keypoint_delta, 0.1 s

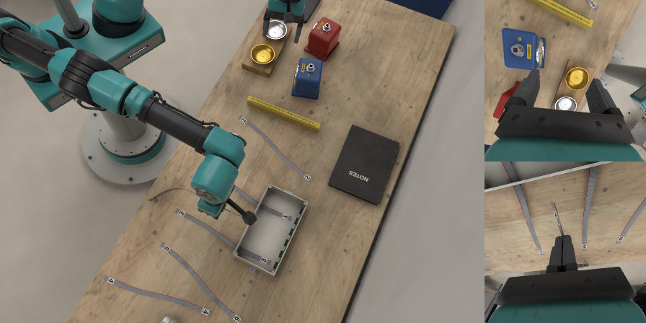R -65 1047 321, -1 100 1, -45 1 -89, 0. L 110 972 804, -10 91 -39, -97 -1 23, 80. Camera 1144, 0 92 39, 100 0 0

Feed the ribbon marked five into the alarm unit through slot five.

R510550494498500493502500501 L500500500
